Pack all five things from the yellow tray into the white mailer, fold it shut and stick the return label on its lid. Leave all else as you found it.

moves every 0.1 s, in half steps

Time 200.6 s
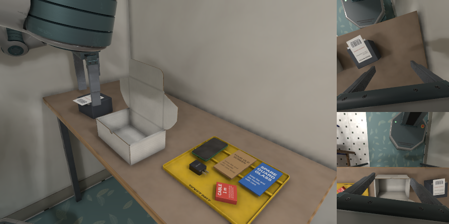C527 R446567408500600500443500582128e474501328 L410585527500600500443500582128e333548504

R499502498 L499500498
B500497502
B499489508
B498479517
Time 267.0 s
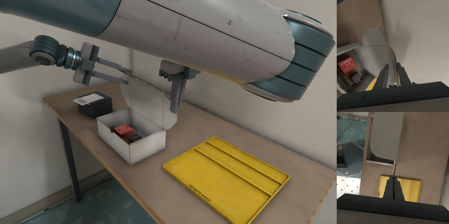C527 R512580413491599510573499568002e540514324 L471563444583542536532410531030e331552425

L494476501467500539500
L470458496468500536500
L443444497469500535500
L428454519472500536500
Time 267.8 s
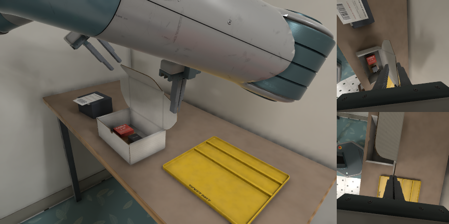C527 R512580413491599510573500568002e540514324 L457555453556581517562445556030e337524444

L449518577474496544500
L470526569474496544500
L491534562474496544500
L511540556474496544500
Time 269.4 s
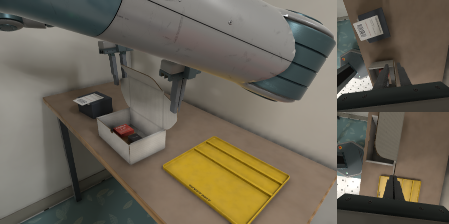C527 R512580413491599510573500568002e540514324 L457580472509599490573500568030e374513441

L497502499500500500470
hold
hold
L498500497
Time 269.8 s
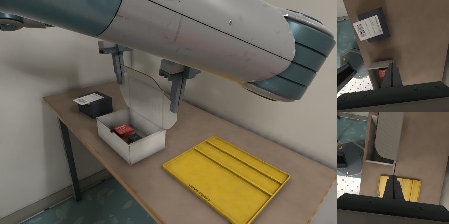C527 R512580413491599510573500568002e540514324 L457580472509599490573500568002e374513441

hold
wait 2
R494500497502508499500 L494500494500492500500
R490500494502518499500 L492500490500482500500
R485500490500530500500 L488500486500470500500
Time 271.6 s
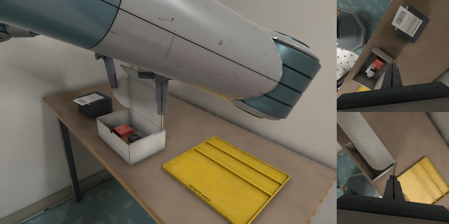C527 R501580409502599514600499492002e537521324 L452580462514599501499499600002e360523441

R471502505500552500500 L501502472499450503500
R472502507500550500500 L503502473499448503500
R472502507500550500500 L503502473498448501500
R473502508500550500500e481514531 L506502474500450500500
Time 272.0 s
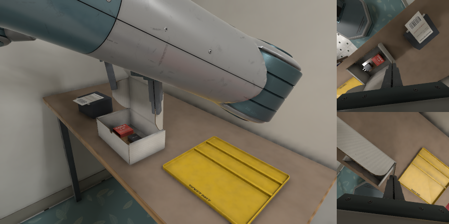C527 R497580410506599513594499465002e534524328 L453580458513599505471499596002e361526440

R473504508502550499500 L506504474502450499500
R471504509503550498500 L505504472503450496500
R470506508506548494500 L505506472503450494500
R469510506511546491500 L501510469508454489500
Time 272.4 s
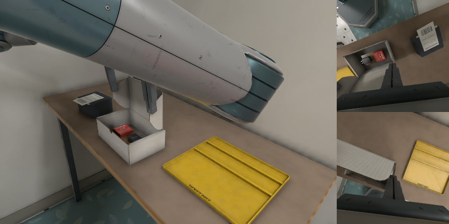C527 R493580411511599513580499440002e531527332 L454581454514599510446499584002e362530437

R469514501517542486500 L497516470511458483500
R468522495523534480500e479526512 L491522471518466474500e453548481
R466528489529526475500e487516510 L485528469522474469500
R468532484532516471500e494502510 L480532472527484467500
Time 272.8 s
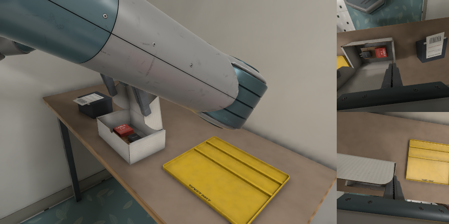C527 R489583411524595521566500425002e528531334 L453583449523595522430500571002e355538434

R469536481533510468500e495496516 L478536473529492466500
R472538479533504468500e493490524 L477538476530496467500
R475540480533502468500e488492532 L478538478532498466500
R480538481527500471500e487492535 L482536480529500470500
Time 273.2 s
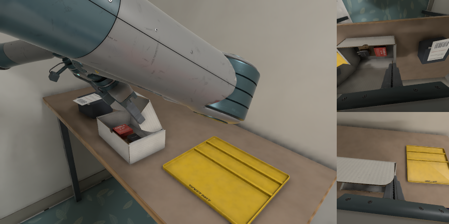C527 R484588409542583537563503423002e527531337 L450589446540583539427503568002e340548428

R481534486523498476500e486466558 L485530485523500476500
R484530488519498480500e482430590 L489526488521500479500
R487530489517498481500e473406616 L490526490520502482500
R491532489515496478500e445398640 L489528492523504483500
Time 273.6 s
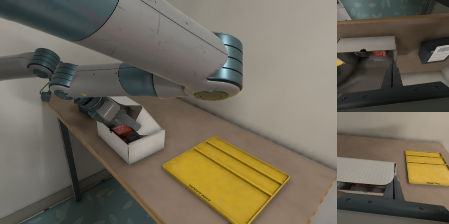C527 R482593407553570548564504423002e523523349 L448593444551571549428505569002e330555421

R495534487516494475500e422410644 L489530492526506481500
R498532488511492475500e417434622 L490528494524508486500
R501526490507492480500e428460588 L491524496522508490500
R502516492502494487500e453476551 L495516498514506497500
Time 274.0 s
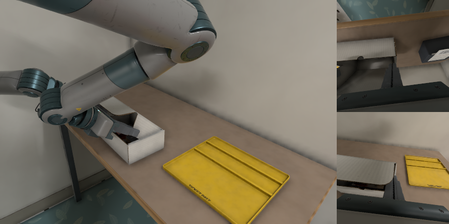C527 R481597405560558555567502426002e512512369 L447598443559558556430502572002e323560415

hold
hold
hold
hold
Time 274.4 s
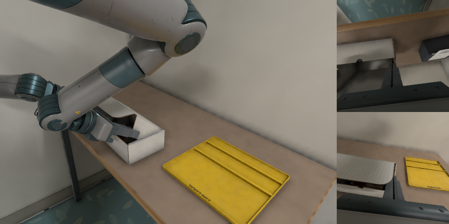C527 R482598405561556557568500427002e508511372 L446598443561556556432501573002e321560414

L501502497501500502514
hold
hold
hold
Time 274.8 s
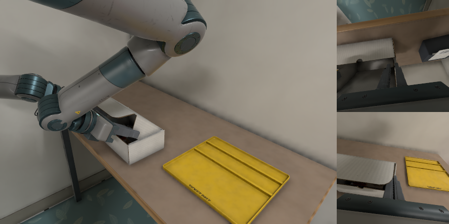C527 R482598405561556557568500427002e508511372 L446599443561556557432500573016e321560414

L498500497
L485490485500504504500
L471476473499508507500
L457462476497512515500
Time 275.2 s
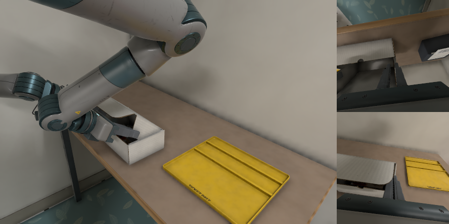C527 R482598405561556557568500427002e508511372 L445597442560557556433499574016e320560415

L447456486491516525500
L445456508486518533500
L445458521481518540500
L449460531480518543500
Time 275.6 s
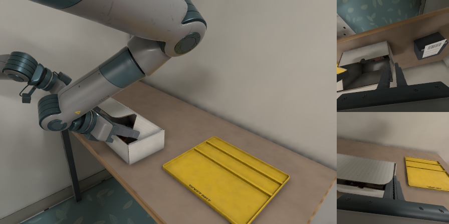C527 R482598405561556557568500427002e508511372 L436590442555569547440494580016e316549424

L453458531480520543540e508394585
L470456524486528540500
L487454514493534536500
L506456503499540531500
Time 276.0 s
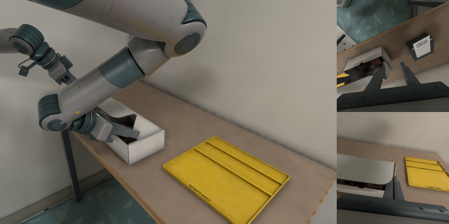C527 R482598405561556557568500427002e508511372 L431584446544583534453488588056e318534436

L521456497504542528500
L528458493505544525500
L532458491506546524500
L532458491508546523500
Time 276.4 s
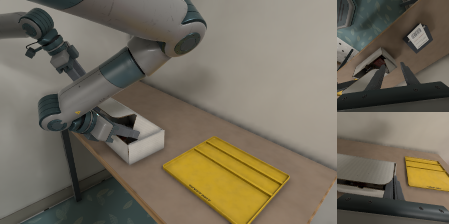C527 R482598405561556557568500427002e508511372 L434577446539588527477481596056e325525443

L534460490508546523500
L533464486507546521500
L534470479507546521500
L537482468507546521500
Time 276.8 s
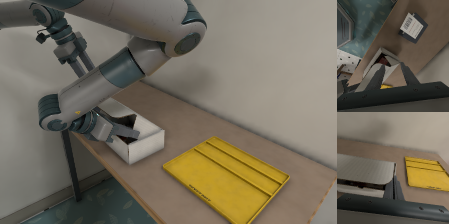C527 R482598405561556557568500427002e508511372 L440571444534591521505476597056e334516447

L540492457507546521500
L542500449508546523500
L544502448510546522500
L544506443507546521500
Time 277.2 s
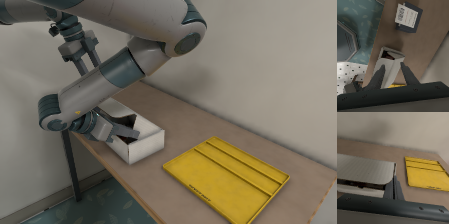C527 R482598405561556557568500427002e508511372 L446570437528594517532474591056e346512448

L545506445507546521500
L542506444507546521500
L543504446509544520500
L539510451508540518500
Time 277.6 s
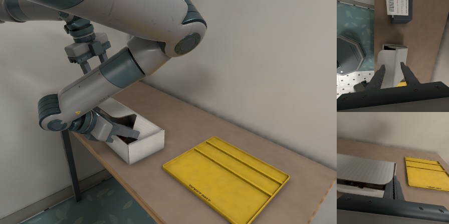C527 R482598405561556557568500427002e508511372 L453571429521597515556476579056e360509447

L535516455507536517500e572480485
L524528468505526513500
L514536481502516508500
L506532490
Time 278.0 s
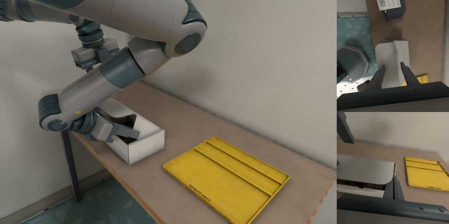C527 R482598405561556557568500427002e508511372 L458574423515598515570479568056e369507445

hold
hold
hold
L499504498
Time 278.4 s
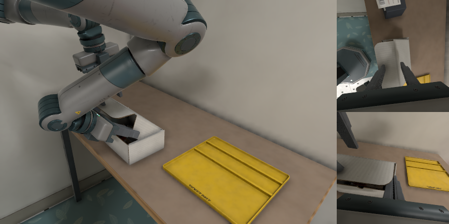C527 R482598405561556557568500427002e508511372 L458576423515598514571479567056e370508444

hold
hold
hold
R501504497498500501514
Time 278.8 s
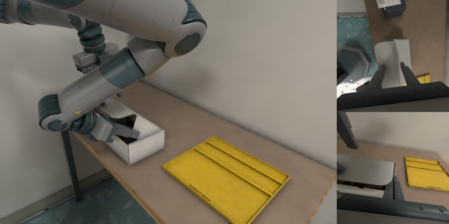C527 R482598405561555557568500427002e508511372 L458577423515598514571479567056e370508444

hold
hold
hold
R492496493
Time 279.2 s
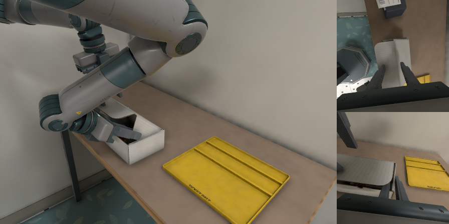C527 R482598405561556556568500427016e509511372 L458577423515598514571479567056e370508444

R478484480497496499500
R473472467490490503500
R484466454482484508500
R507468446474482515500
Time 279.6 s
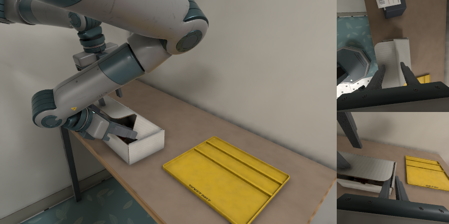C527 R479595401557560556571498430016e510508372 L458577423515598514571479567056e370508444

R531474444467482519500e601424427
R547480444463482523500e626426386
R555484446462482526500e636432353
R557484459464478525484e622434345
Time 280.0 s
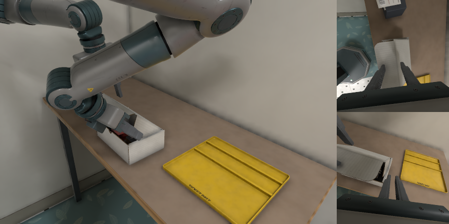C527 R485591392545575548578493438016e527497358 L458577423515598514571479567056e370508444

R554486477465472519500e598436359
R549492502469466515500e570444383
R544496526473462508500e550452413
R542502543478458505500e533462436
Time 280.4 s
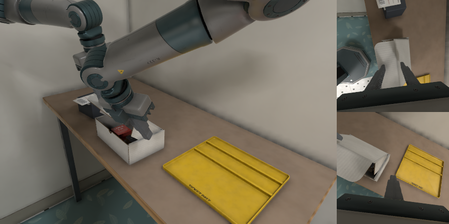C527 R494590391531587539588490453000e540488338 L459577423515598514571479567056e369508444

R540502551479456503500e521470456
R539502554480454502500e515474466
R537502555480454502500e511476478
R539504554480454502500e505484488
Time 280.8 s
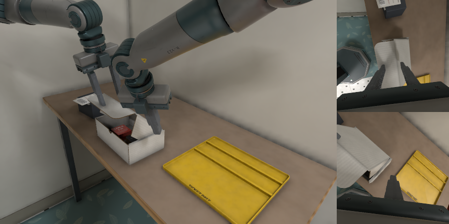C527 R500590399520592535597487477000e543484332 L459577423515598514571479567056e370508444

R540504555480454502500e500486500
R539504554480454502500e498490505
R540502555480454502500e495498512
R536502556480454502500e490500524
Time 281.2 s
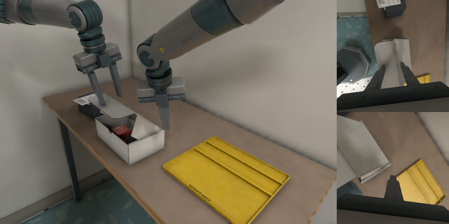C527 R507591408512595528599487503000e543482333 L459577423515598514571479567056e370508444

R529504557479454500500e482496542
R513506564479454500500e472490564
R489508575481454499500e458494585
R463512585482454501500e444506605
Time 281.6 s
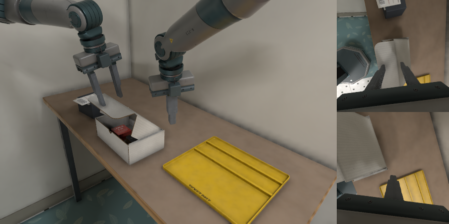C527 R510592418505598519595489529000e539482341 L459577423515598514571479567056e370508444

R438516594482454501500e428512618
R420518599479454500500e413524627
R409518603479456500500e398532630
R409522596482458501500
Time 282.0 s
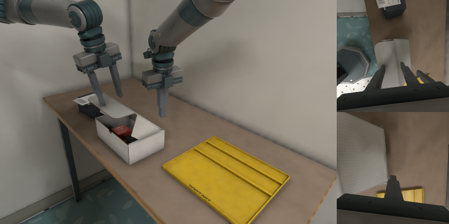C527 R500595433501600508585494553000e527484360 L459577423515598514571479567056e370508444

R419528584485464502500
R434534562489472501500
R454544537493482499500
R469550515497490499500
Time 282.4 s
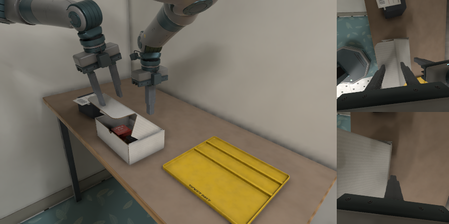C527 R489600444500600500575500567000e513492373 L458577423515598514571479567056e370508444

R480552502
R489544497
R494530497
hold
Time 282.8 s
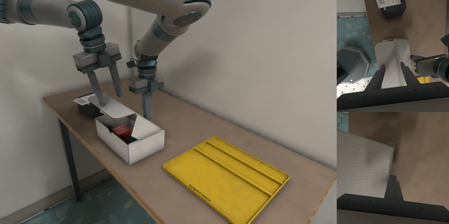C527 R486607445500600500573500568000e510497375 L458577423515598514571479567056e370508444

hold
hold
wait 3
R501500497
hold
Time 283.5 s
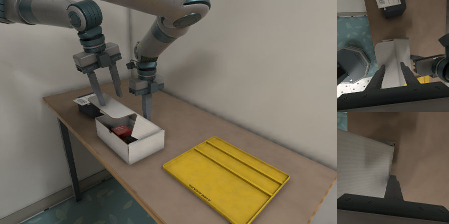C527 R486608445500600500573500568000e510497375 L458577423515598514571479567056e370508444

hold
hold
L499512498503500498500
L499524498504500495500
L499534498506500494500
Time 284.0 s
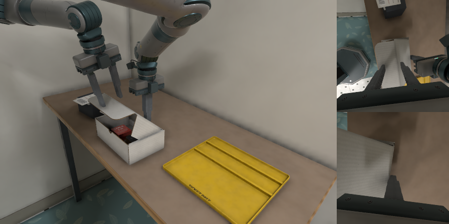C527 R486607445500600500573500568000e510497375 L458578423516598515571478567056e369509444

L499536498505500493500
L503534501507500492500
L505534504507502492500
L509532509508500493500
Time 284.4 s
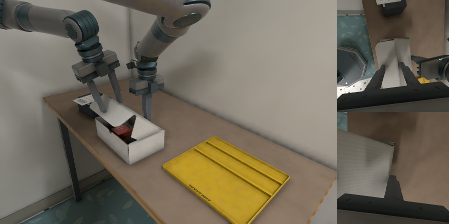C527 R486607445500600500573500568000e510497375 L459583423519596518570473566056e368513443

L514530513508500493500
L519528517506500494500
L519528517
L519526517504500495500
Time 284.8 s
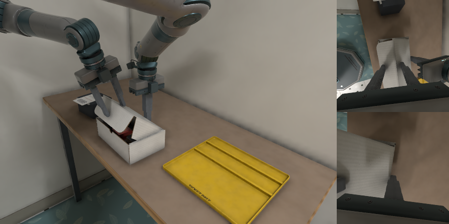C527 R487607445500600500573500568000e510497375 L461587425522595521570470565057e368515442

L515526515507500492500
L508526507512500489500
L501524502515500485500
L496524497516500484500
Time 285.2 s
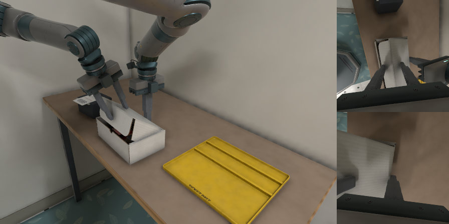C527 R487607445500600500573500568000e510497375 L463591427526593525568464563056e367518441

L495522496515500482500
L495524496515500482500
L495522496515500482500
L495524496515498482500
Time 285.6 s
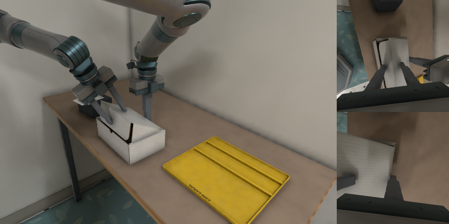C527 R487607445500600500573500568000e510497375 L462594426534588532565453560056e363523440

L495522496515500485500
L494520494504500495497
L494516494493500508509
L492516493481500520500
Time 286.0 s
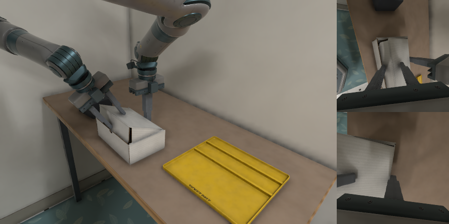C527 R486607445500600500573500568000e510497375 L461597425538586535563448558055e361526439

L492514493476500527500
L492514493473500529500e538466506
L492514493472498532500e542468502
L491516491472498532500
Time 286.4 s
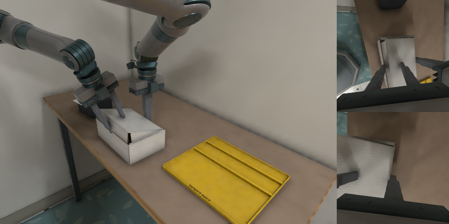C527 R486607445500600500573500568000e510497375 L460599424525594523569466564056e366522440

L493518492473500529500
L493528492478500522500
L494534494485500515500
L496530493
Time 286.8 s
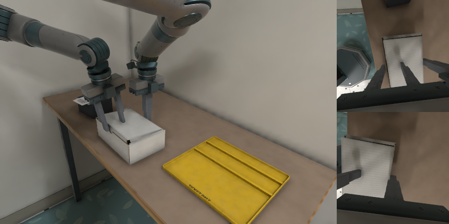C527 R486607445500600500573500568000e510497375 L459603424512599511572484567056e371521439

L497520495
hold
hold
hold
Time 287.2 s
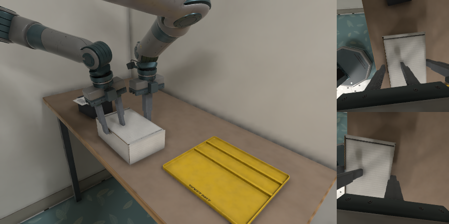C527 R486607445500600500573500568000e510497375 L459605423510599510572486568056e372522438

R500476500 L495480496
R503452498 L487458498502500499500
R513430479 L467444523506498494500
R520426450 L441450551512498489500
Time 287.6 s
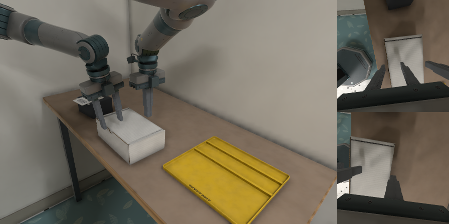C527 R488600443500600500573500568000e512493374 L456599425511599512572484568056e370519440

R530446414 L423464580516496484500
R534468385500500500527e581448423 L411476595520496482500
R540486366 L405486605521494479500
R540494359 L402488607521494479500
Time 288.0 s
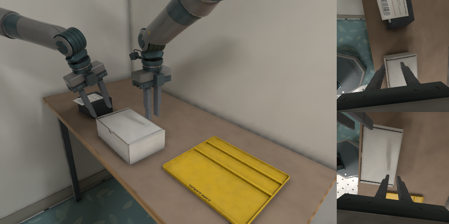C527 R494595426501600501573499568027e525484363 L443595440521595522568469567056e351516446

R538498359 L400490608522494478500
R537498369 L400488608523494480500e358484508
R530500389 L401488610523496480500
R523500414e534488442 L401488610523496480500
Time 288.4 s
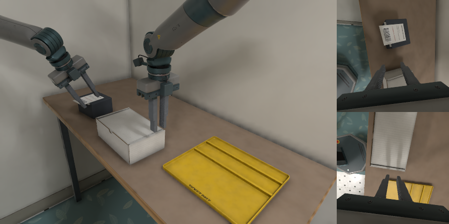C527 R499594407500600501573499568027e536481347 L427593457530589534561454564056e328514447

R514500447498502501500 L401488610522494478500
L403490605524494477500
L412500584528492475500
L426512553532492471500
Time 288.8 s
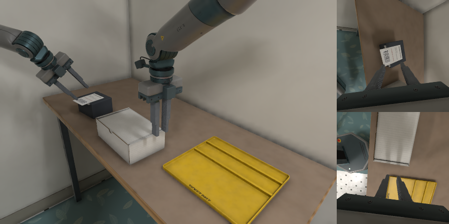C527 R501594402500600501574500568027e539480342 L412592473539579547553439559056e307514443

L444522520534492470500
L460526497534494470500
L473524488529494475500
L482518487523496480500
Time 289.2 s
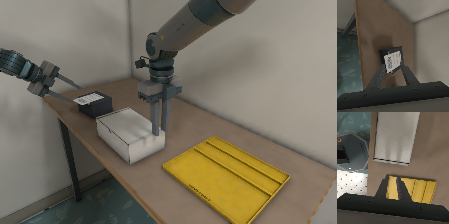C527 R501594402500600501574500567027e539480342 L406596473548563561540423549056e294524435

L490510490
L494506494508498493500
hold
hold
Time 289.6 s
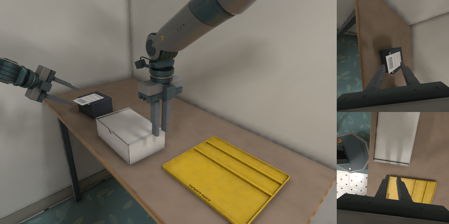C527 R501594402500600500574500567027e539480342 L405596473550559564536419546056e292528431

hold
hold
L508510507
L519520517499500498500e523502508
L524528523
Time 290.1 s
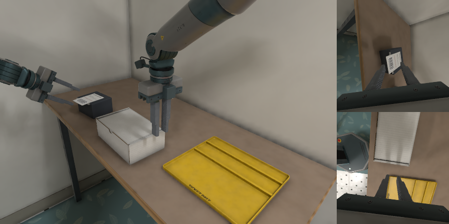C527 R501594402500600500574500567027e539480342 L406598474550559564536419546056e293529431

L524528526
L515522519
hold
hold
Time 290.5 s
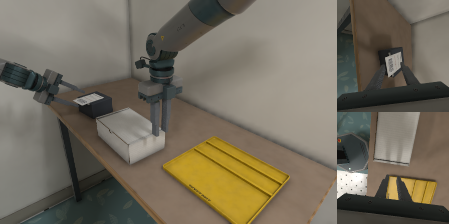C527 R501594402500600500574500567027e539479343 L409601477550559564536419546056e297530432

hold
hold
L499500498500500500460
L499500498500500500460
